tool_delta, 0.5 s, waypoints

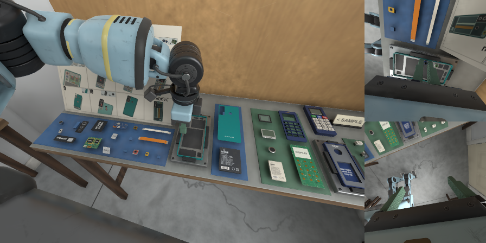R 433 130 -49, 0 100 0, 96 0 -28, 110. L 4 371 289, -1 100 0, 18 0 98, 11. Base. Head 16 50. Camera 415, 0 77 64, 100 0 0

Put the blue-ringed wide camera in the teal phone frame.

R501500500 L490548507500499499498
